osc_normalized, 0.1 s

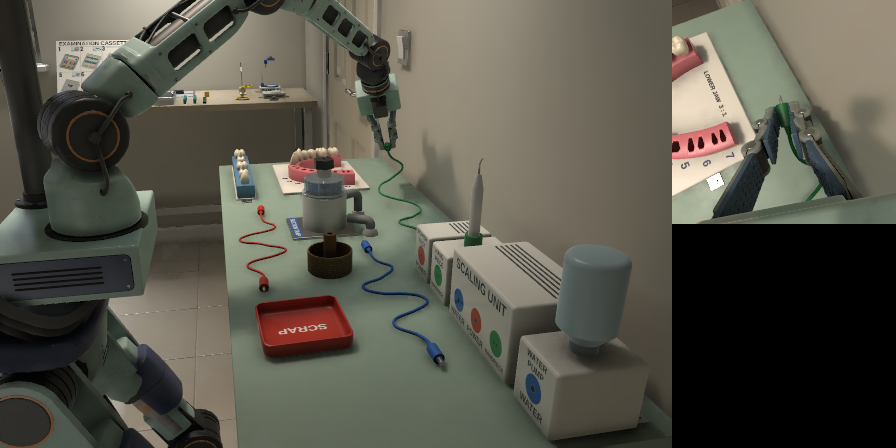R 631 483 123, 30 50 -81, 95 -25 20, 14. Base. Camera 222 -914 450, 18 92 -35, 98 -20 0

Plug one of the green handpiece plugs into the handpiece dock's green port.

[-0.049, -0.049, 0.111, 0.056, 0.018, -0.077, 1.00, 0.000, 0.000, 0.000]
